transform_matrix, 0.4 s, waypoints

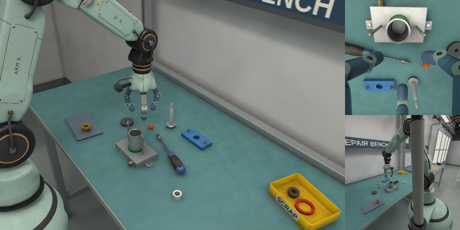R 403 4 1024, -1 0 -100, 54 84 0, 62, tips 0 -39 146, 34 19 146, -34 20 146. Base. Camera -123 -710 1591, 57 61 -55, 74 -67 3
matrix: -0.843 0.538 -0.007 0.403 0.538 0.843 0.004 0.004 0.008 -0.001 -1.000 1.024; gripper: 0.062; thumb: 0.000 -0.039 0.146; index: 0.034 0.019 0.146; middle: -0.034 0.020 0.146
base: 0.000 0.000 0.000

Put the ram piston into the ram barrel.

matrix: -0.843 0.537 -0.003 0.563 0.537 0.843 -0.002 0.036 0.002 -0.003 -1.000 1.011; middle: -0.033 0.019 0.146
